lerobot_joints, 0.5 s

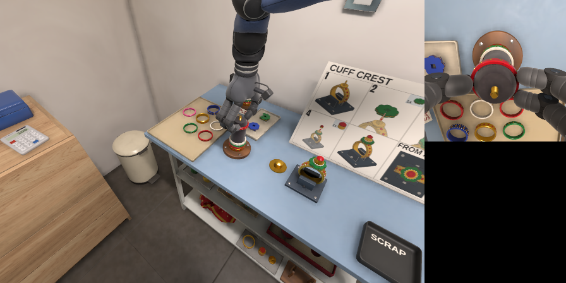R joints 123 14 -109 114 -68 23 40, 632 72 125, 4 -1 -100, -86 51 -4, 47, tips 0 -37 160, 15 32 159, -15 33 161. Torso joints 514. Camera 134 20 532, 68 20 -71, 28 -96 0
{"j1.pos": 123.3, "j2.pos": 13.7, "j3.pos": -109.4, "j4.pos": 113.9, "j5.pos": -67.7, "j6.pos": 22.8, "j7.pos": 40.4, "grip.pos": 31, "thumb_x.pos": 0.0, "thumb_y.pos": -36.6, "thumb_z.pos": 160.5, "index_x.pos": 15.2, "index_y.pos": 32.3, "index_z.pos": 159.0, "middle_x.pos": -15.2, "middle_y.pos": 32.9, "middle_z.pos": 161.1, "t1.pos": 513.6}

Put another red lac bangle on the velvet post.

{"j1.pos": 119.4, "j2.pos": 12.8, "j3.pos": -112.0, "j4.pos": 114.8, "j5.pos": -65.4, "j6.pos": 17.4, "j7.pos": 41.6, "grip.pos": 33, "thumb_x.pos": 0.0, "thumb_y.pos": -38.7, "thumb_z.pos": 162.8, "index_x.pos": 15.2, "index_y.pos": 34.2, "index_z.pos": 161.0, "middle_x.pos": -15.2, "middle_y.pos": 34.8, "middle_z.pos": 165.1, "t1.pos": 513.2}
